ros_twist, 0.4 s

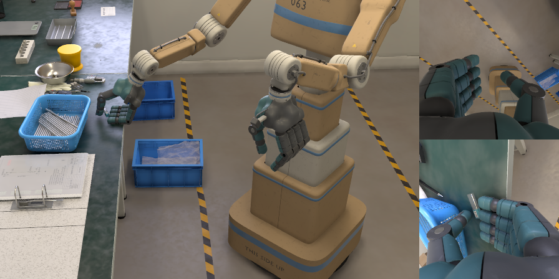R 598 -517 762, 31 -39 -87, -55 67 -50, 19, tips 0 -56 180, 43 -11 166, 14 -11 166, -14 -11 166, -43 -11 166. L 652 243 986, 0 0 -100, 0 -100 0, 47, tips 0 41 181, 43 -32 184, 14 -32 184, -14 -32 184, -43 -32 184. Camera 1769 927 1905, -64 -53 -56, -65 76 2

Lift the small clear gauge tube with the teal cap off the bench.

right_twist: {linear: {x: 0.000, y: 0.000, z: 0.000}, angular: {x: 0.00, y: 0.00, z: 0.00}}
right_gripper: {position: 0.020}
right_thumb: {thumb_x: 0.000, thumb_y: 0.000, thumb_z: 0.000}
right_index: {index_x: 0.000, index_y: 0.000, index_z: 0.000}
right_middle: {middle_x: 0.000, middle_y: 0.000, middle_z: 0.000}
right_ring: {ring_x: 0.000, ring_y: 0.000, ring_z: 0.000}
right_little: {little_x: 0.000, little_y: 0.000, little_z: 0.000}
left_twist: {linear: {x: -0.002, y: 0.002, z: 0.003}, angular: {x: 0.00, y: 0.00, z: 0.00}}
left_gripper: {position: 0.037}
left_thumb: {thumb_x: 0.000, thumb_y: -0.005, thumb_z: -0.002}
left_index: {index_x: 0.000, index_y: 0.001, index_z: -0.001}
left_middle: {middle_x: 0.000, middle_y: 0.001, middle_z: -0.001}
left_ring: {ring_x: 0.000, ring_y: 0.001, ring_z: -0.001}
left_little: {little_x: 0.000, little_y: 0.001, little_z: -0.001}
